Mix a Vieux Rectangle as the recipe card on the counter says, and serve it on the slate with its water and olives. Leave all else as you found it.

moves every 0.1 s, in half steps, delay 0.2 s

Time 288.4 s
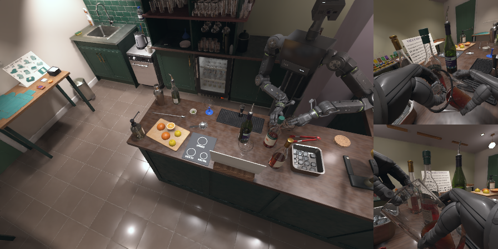C551 R637756440507557418415461465080t512485602i517582606m503581607r489580603l476581589e637753558 L649744432458585532579516560024t513479604i520442605m505442605r491465547l482465543e760715442

hold
Lt500494499i500503500m500503499
Lt501500500i500501500m500501500
Lt500501500i500499500m500499500
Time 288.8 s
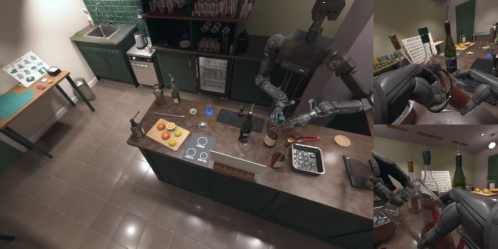C551 R637756440507557418415461465080t512485602i517582606m503581607r489580603l476581589e637753558 L649744432458585532579516560024t513479604i520442605m505442605r491465547l482465543e760715442

Lt500501500i500498500m500498500
Lt500502500i500497500m500497500
Li500497500m500497500
Lt500504500i500497500m500497500r500500503l500500502
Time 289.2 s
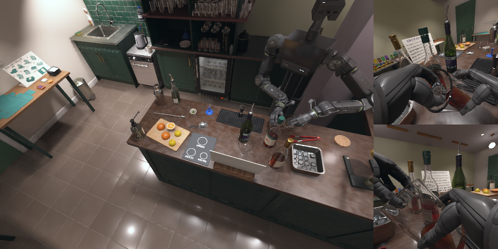C551 R637756440507557418415461465080t512485602i517582606m503581607r489580603l476581589e637753558 L649744432458585532579516560027t513481605i520440605m505440605r491465547l482465543e760715442

Lt499503500r500501503l500501503
Lr500501506l500500504
Ri500483502m501484499 Li500499500m500499500l500501504
L503492502r500500502l500500502
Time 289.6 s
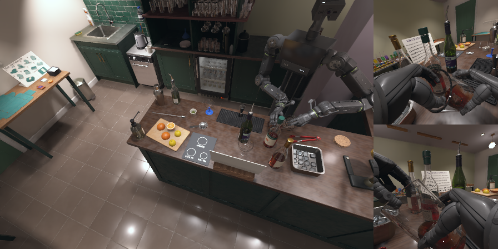C551 R637756440507557418415461465080t512485602i517582606m503581607r489580603l476581589e637753558 L649744432458585532579516560034t513484605i520437605m506437605r492466550l482466545e760715442

L510484497500502500500r500500502l500500501
L520470490l500500501
L530456480498500499500r500500502
L532458469498496496500t500503500i500498500m500498500
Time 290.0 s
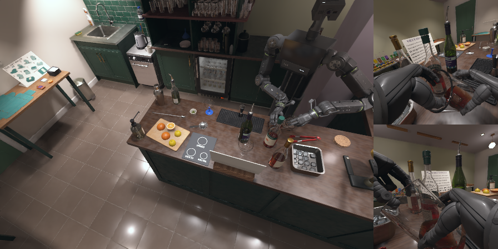C551 R637756440507557418415461465080t512485602i517582606m503581607r489580603l476581589e637753558 L650742431458585533579516559035t513484605i520437605m506436605r492466553l481466548e762712441

L530472455495488489500r500500501l501500501
L525496434494478481500t500502500
L520518411490468473500
L517534391487460466500l500501500
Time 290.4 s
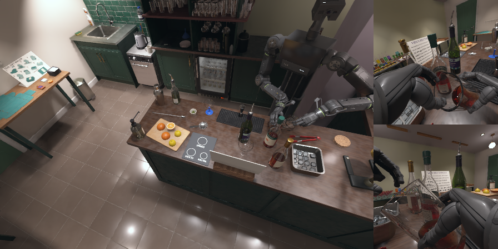C551 R637756440507557418415461465080t512485602i517582606m503581607r489580603l476581589e637753558 L655737425460587530577514562039t513487605i520435605m506435605r492466555l482466549e764704439

L518544380487454461500
L518548377486452458500l500501500
L516552376485450457500
L513548383483452458500
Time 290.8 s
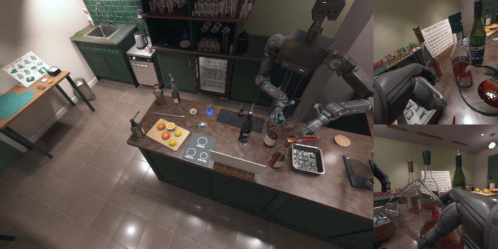C551 R637756440507557418415461465080t512485602i517582606m503581607r489580603l476581589e637753558 L658743406472595517563505577040t513487605i520435605m506434605r492466555l482467550e756710437

L510544394485456462500
L507536416486464468500
L506526440489474477500
L503514465492484484500
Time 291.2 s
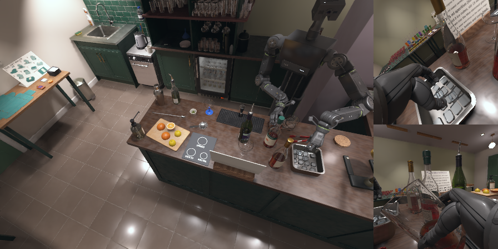C551 R637756440507557418415461465080t512485602i517582606m503581607r489580603l476581589e637753558 L661752385492600505541499591040t513487605i520435605m506434605r492466555l482467550e743717434

hold
hold
L500498503
hold
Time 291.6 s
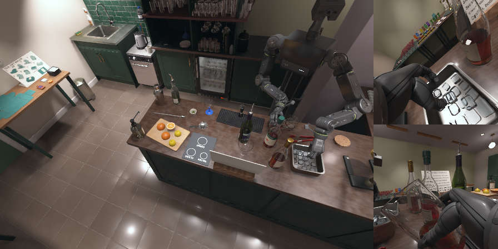C551 R637756440507557418415461465080t512485602i517582606m503581607r489580603l476581589e638753558 L662754378500600501533499595040t513487605i520435605m506434605r492466555l482467550e738718434

hold
hold
hold
hold
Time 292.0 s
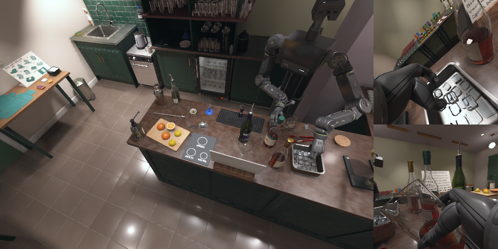C551 R637756440507557418415461465080t512485602i517582606m503581607r489580603l476581589e637753558 L662755378501600500532500595040t513487605i520435605m506434605r492466555l482467550e738718434

hold
hold
hold
hold
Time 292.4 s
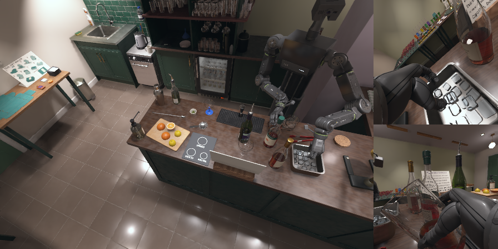C551 R637756440507557418415461465080t512485602i517582606m503581607r489580603l476581589e637753558 L662755378501600500533500595040t513487605i520435605m506434605r492466555l482467550e738718434

L500512503
L502530504499502502500
L504556505499504502500
L504574505499504502500
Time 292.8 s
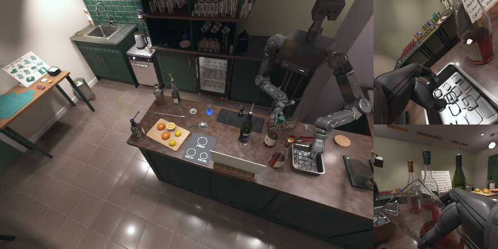C551 R637756440507557418415461465080t512485602i517582606m503581607r489580603l476581589e637753558 L662756378501600500533500595040t513487605i520435605m506434605r492466555l482467550e738718434

L504572505500504500500
Rt501527504i499484502 L502558504t500497500i500503500m500503500
L500542503t500495500i500505500m500505500
L502532504t500495500
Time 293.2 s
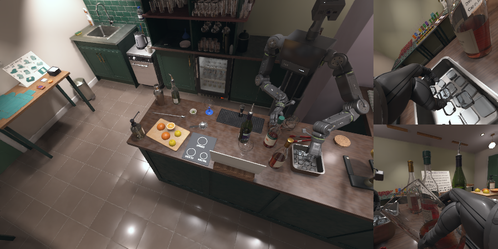C551 R637756440507557418415461465080t512485602i517582606m503581607r489580603l476581589e637753558 L662767379500600500535500594040t513487605i520435605m506435605r492466555l482467550e738722436

L502520504t500495500i500505500m500505500
Lt500496500i500505500m500505500
Lt500496500i500505500m500505500
Lt500500499i500503500m500502500
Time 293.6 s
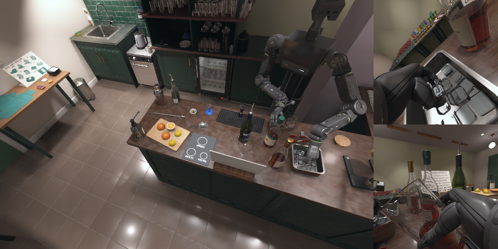C551 R637756440507557418415461465080t513485602i517582606m503581607r489580603l476581589e637753558 L662773378500600500535500594028t513481605i520441605m506440605r492466555l482467550e737724437

Lt500495499i500501500
Lt501490498i499503499m500503499r500500498l500499498
Lt501486497i499504499m499504498l501500498
Li499505498m499505498r500500497l501499498
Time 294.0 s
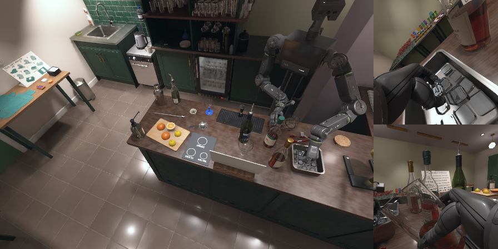C551 R637756440507557418415461465080t513485602i517582606m503581607r489580603l476581589e637753558 L662773378500600500535500594026t513481604i520443606m506442605r492466555l482467550e737724437

Li499507498m500506498l501499498
Lr500500498
Lr500500498l500500498
Lr500500498l500500498
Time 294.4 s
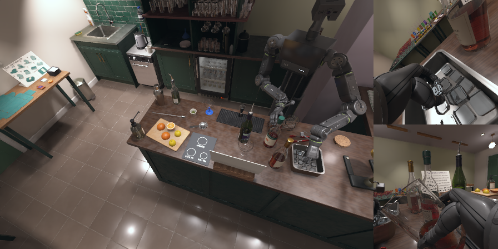C551 R637756440507557418415461465080t513485602i517582606m503581607r489580603l476581589e637753558 L662773378500600500535500594024t513479604i520442605m505442605r492466552l482466547e737724437

Rt499527504i501484502
Lr500500498l500500498
L500496503
hold
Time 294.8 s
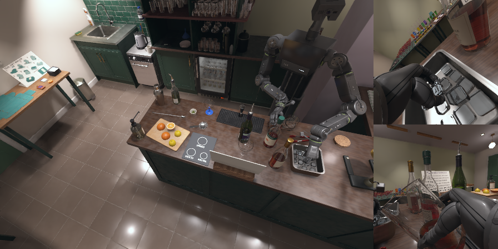C551 R637756440507557418415461465080t512485602i517582606m503581607r489580603l476581589e637753558 L662773378500600500535500594024t513479604i520443605m506442605r492466550l482466545e737724437

Lr500499498l500499499
hold
hold
hold
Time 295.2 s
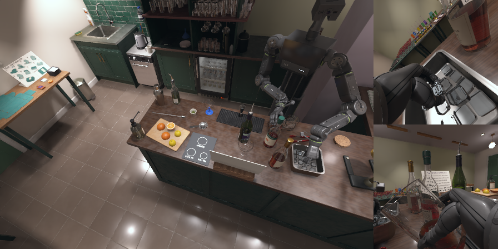C551 R637756440507557418415461465080t512485602i517582606m503581607r489580603l476581589e637753558 L662773378500600500535500594024t513479604i520443605m506442605r492466548l482466543e737724437

hold
Lr500499499
L499494504
L499484504
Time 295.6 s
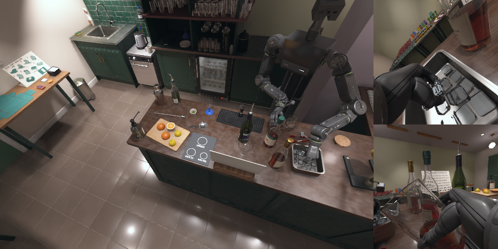C551 R637756440507557418415461465080t512485602i517582606m503581607r489580603l476581589e637753558 L662773378500600500535500594024t513479604i520443605m506442605r492465547l482465543e737724437

L499470504
L501448506499500502500
L502430511500502503500
L500422527503508507500
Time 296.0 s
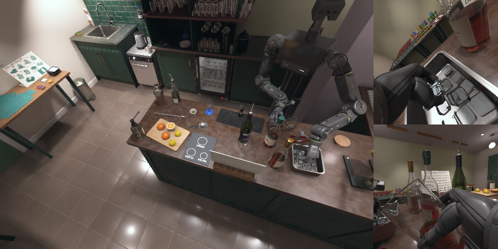C551 R637756440507557418415461465080t512485602i517582606m503581607r489580603l476581589e637753558 L662770378500600500535500594024t513479604i520443605m506442605r492464547l482465543e738723437

L496422549505518514500e542466493
L494426577510528524500e563462501
L492428600511536533500e577456506
L490430616515540538500
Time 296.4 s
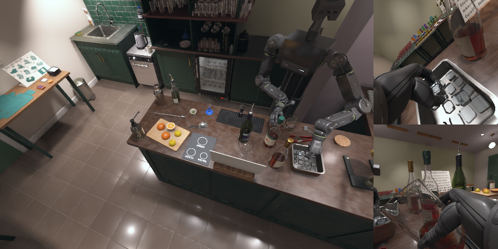C551 R637756440507557418415461465080t512485602i517582606m503581607r489580603l476581589e638753558 L662758383495600501540501591024t513479604i520443605m506442605r492464547l482465543e744717436

L488432622515544541500
L487434624515544541500
L485436623515544541500
L485440620515542538500
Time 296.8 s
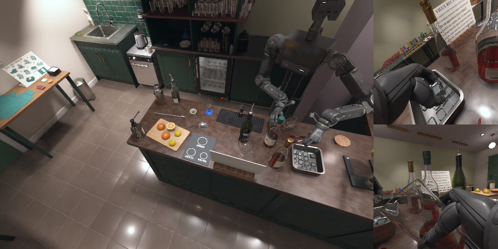C551 R637756440507557418415461465080t512485602i517582606m503581607r489580603l476581589e637753558 L660747401476596512560505580024t513479604i520443605m506442605r492464547l482465543e758709438

L479450614514538535500
L474474597513530527500
L470498579509522519500
L468520558506514512500
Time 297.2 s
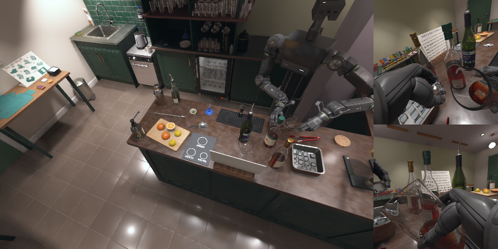C551 R637756440507557418415461465080t512485602i517582606m503581607r489580603l476581589e637753558 L656737421461588526575513565024t513479604i520443605m506442605r492464547l482465543e765702439

L468532541
L473534530i500506499m499507498r499499500
L479528522
L489516515
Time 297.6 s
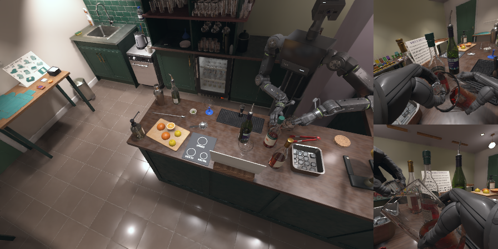C551 R637756440507557418415461465080t512485602i517582606m503581607r489580603l476581589e637753558 L651740430458585532579516559024t513479604i520443605m506442605r492464547l482465543e762710441

hold
hold
hold
hold
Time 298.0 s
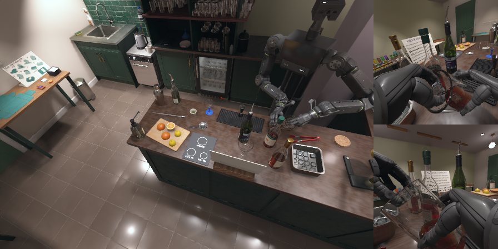C551 R637756440507557418415461465080t512485602i517582606m503581607r489580603l476581589e637753558 L649743432458585533579516559024t513480604i520443605m505443605r491464547l482465543e760713441

hold
hold
Lt500490498i499505499m500505498
Lt500496499i500502499m500502499
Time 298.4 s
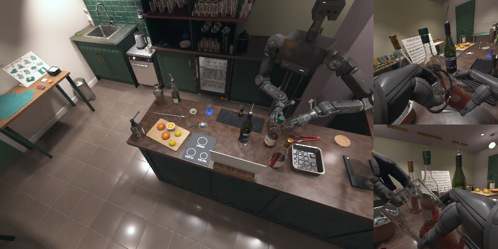C551 R637756440507557418415461465080t512485602i517582606m503581607r489580603l476581589e637753558 L649743432458585533579516559024t513480604i520443605m505443605r491464547l482465543e760713441

Lt500501500i500499500m500499500
Rt500527504i500486502 Lt500501500m500499500
Lt500501500i500498500m500498500
Lt500502500i500497500m500498500
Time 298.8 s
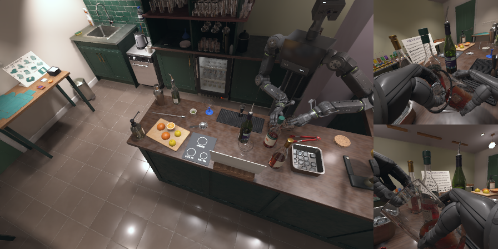C551 R637756440507557418415461465080t512485602i517582606m503581607r489580603l476581589e637753558 L649743432458585533579516559027t512481604i520442605m505442605r491464547l482465543e760713441

Lt500504500i500495500m500495500r500500501l500500501
Lr501503503l501502502
Lr500502505l500502504
Lr500500503l500501503
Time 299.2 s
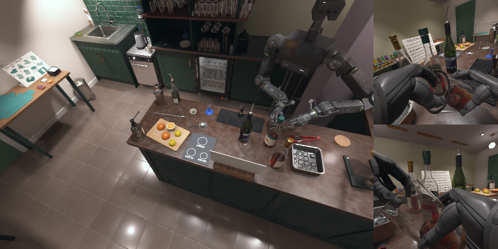C551 R637756440507557418415461465080t512486602i517581607m503580607r489580604l476581589e637753558 L649743432458585533579516559033t512484604i520438605m505438605r491464547l482465543e760713441

Lr500500503l500500503
L506490499
L515478493t501502500i500499500m500499500r500500502
L526462482498498499500t501503500i500498500m500498500r500500502l500500501
